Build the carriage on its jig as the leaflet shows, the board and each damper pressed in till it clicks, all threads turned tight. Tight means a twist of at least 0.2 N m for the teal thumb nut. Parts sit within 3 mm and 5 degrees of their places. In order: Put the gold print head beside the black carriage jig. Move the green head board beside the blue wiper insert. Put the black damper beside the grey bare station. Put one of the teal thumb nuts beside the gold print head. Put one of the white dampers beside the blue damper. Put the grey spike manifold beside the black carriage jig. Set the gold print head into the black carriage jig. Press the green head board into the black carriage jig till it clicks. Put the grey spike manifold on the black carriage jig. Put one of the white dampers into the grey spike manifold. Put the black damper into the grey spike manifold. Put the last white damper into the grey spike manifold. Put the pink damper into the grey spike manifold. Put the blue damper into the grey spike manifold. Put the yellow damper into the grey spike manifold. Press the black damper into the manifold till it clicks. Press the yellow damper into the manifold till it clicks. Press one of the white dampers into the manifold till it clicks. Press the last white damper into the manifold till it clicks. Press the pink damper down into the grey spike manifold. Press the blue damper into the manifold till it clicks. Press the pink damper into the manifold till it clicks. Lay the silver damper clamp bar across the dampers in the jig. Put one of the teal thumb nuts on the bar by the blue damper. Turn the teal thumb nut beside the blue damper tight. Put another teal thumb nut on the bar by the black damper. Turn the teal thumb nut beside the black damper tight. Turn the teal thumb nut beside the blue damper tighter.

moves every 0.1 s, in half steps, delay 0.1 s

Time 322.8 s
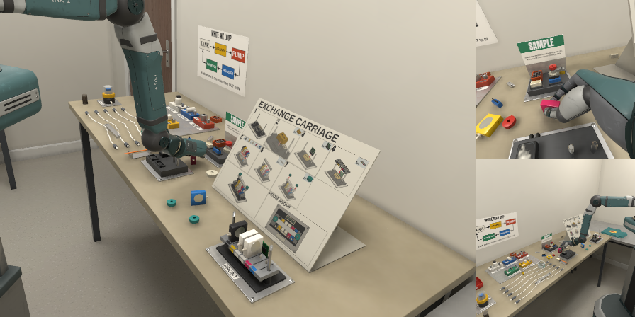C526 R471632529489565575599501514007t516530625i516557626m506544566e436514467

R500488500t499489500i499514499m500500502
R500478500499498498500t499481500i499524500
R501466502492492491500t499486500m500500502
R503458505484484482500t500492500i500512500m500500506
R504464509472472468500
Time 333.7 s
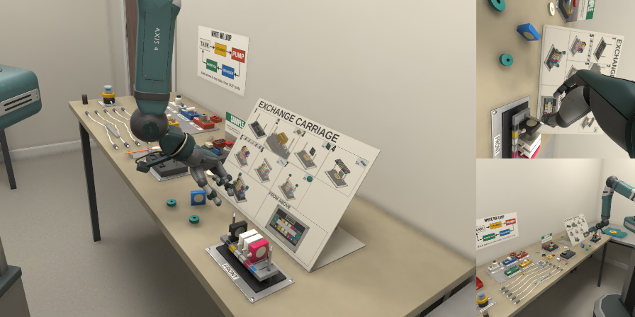C526 R497611432559573464541512590028t515517624i515576625m506544574e458479422

R442522602485456495500
R445524599485458498500
R450528592487462499500
R457530582489468498500
R468534558493476500500
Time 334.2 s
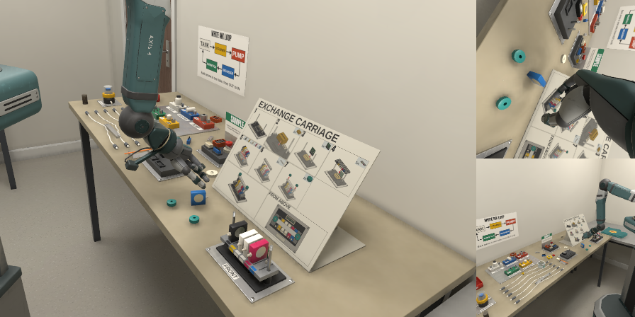C526 R484618458572566480505524597028t515517624i515576625m506544574e451484442

R480534536496486500500
R487522518
hold
hold
hold
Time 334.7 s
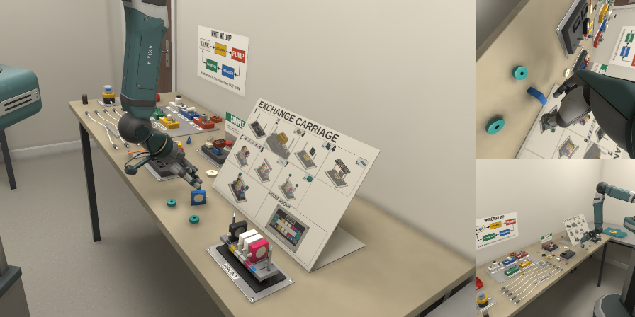C526 R480623465574566484497527596028t515517624i515576625m506544574e449490449

hold
hold
R500510500t500505500i500495500
R500518500499498498500
R500520500t500505500i500495500
R500520500t500504500i500495500
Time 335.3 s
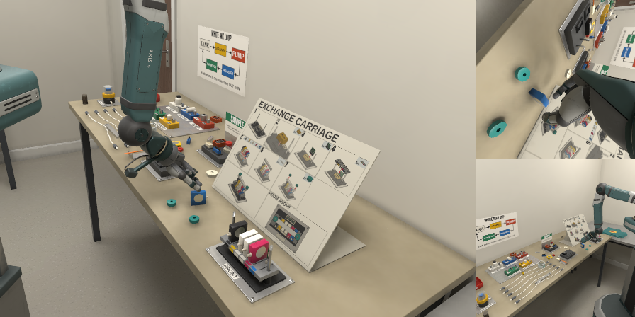C526 R480626465574565485496527596022t515521624i515572625m506544574e449492449

R500518500t500504500i500495500
R499516498t500504500i500495500
R500512500t500504500i500495500
R500510500t500505500i500495500
R500510500t500505500i500495500
